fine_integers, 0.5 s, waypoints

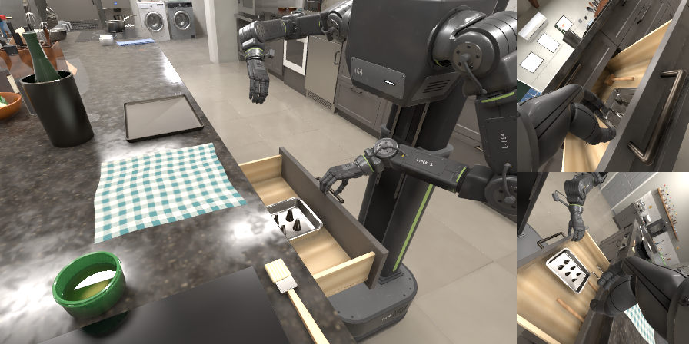R 348 -258 992, 22 0 -98, -1 100 0, 26, tips 13 20 104, 18 59 105, 3 59 105, -10 59 102, -23 61 92. L 216 13 761, 34 0 -94, -84 45 -31, 27, tips 13 -19 104, 18 -59 105, 3 -59 105, -11 -60 102, -23 -61 91. Camera 692 565 1319, -32 -76 -57, -92 39 -1
34839,-25847,99153,-218,29178,-4,2642,1261,1989,10434,1763,5869,10541,338,5913,10471,-1046,5886,10230,-2329,6082,9186,21633,1252,76086,-14904,24080,-2650,2681,1284,-1940,10450,1757,-5875,10531,347,-5888,10485,-1080,-5957,10250,-2295,-6085,9143

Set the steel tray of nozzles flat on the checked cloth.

35075,-14947,83019,-461,28601,87,2623,1271,1968,10438,1760,5795,10541,336,5916,10468,-1048,5883,10233,-2318,6143,9191,30118,3140,76544,-6550,27476,-1145,2700,1297,-1881,10418,1754,-5926,10521,346,-5882,10488,-1081,-5991,10210,-2300,-6116,9143
